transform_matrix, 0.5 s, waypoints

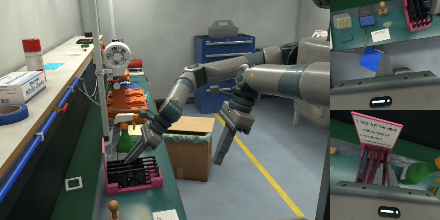R 814 -46 69, 67 -1 -74, 7 -99 8, 14. L 540 227 197, 35 0 -94, 1 -100 0, 0. Base. Camera 772 982 632, -10 -94 -33, -99 12 -3
right matrix: 0.739 0.072 0.670 0.814 0.109 -0.994 -0.014 -0.046 0.665 0.083 -0.742 0.069; gripper: 0.014
left matrix: 0.938 0.007 0.347 0.540 0.008 -1.000 -0.001 0.227 0.347 0.003 -0.938 0.197; gripper: 0.000
base: 0.000 0.000 0.000

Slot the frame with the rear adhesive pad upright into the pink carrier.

right matrix: 0.739 0.071 0.670 0.800 0.109 -0.994 -0.014 -0.047 0.665 0.084 -0.742 0.118; gripper: 0.025
left matrix: 0.938 0.007 0.347 0.540 0.008 -1.000 -0.001 0.227 0.347 0.004 -0.938 0.197
